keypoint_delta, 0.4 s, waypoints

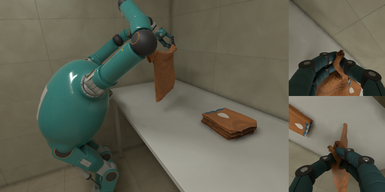R 9 79 923, 38 90 23, -83 21 52, 0, tips 0 -8 147, 12 4 148, -12 6 147. L 196 83 1268, 73 67 12, 62 -58 -52, 0, tips 0 10 145, 12 -4 147, -12 -3 147. Base. Camera 490, -2 34 94, 100 5 0

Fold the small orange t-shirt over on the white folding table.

R481509506487505505489499511t500528483i500477487m500480489 L538512474502497489506495495t500474486i500520489m500519489 B500500500
